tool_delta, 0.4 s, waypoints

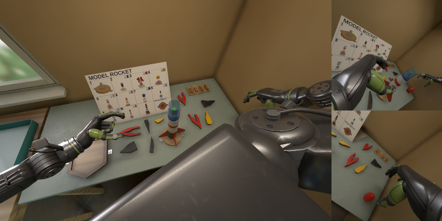R 407 463 323, -1 100 -1, -36 0 93, 80, tips 15 -1 124, 24 95 125, 7 94 125, -10 40 66, -22 39 59. L -166 402 204, 96 21 16, 17 0 -99, 64, tips 15 -7 125, 24 -86 126, 6 -86 125, -10 -41 66, -22 -39 60. Base. Camera 673, 0 83 56, 100 0 0

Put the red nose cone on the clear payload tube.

R487480588500499534501i500501500m500500500r500500500l501500499 L499499500500500500500t500500500m500500500r500500500l500500500 B500500500
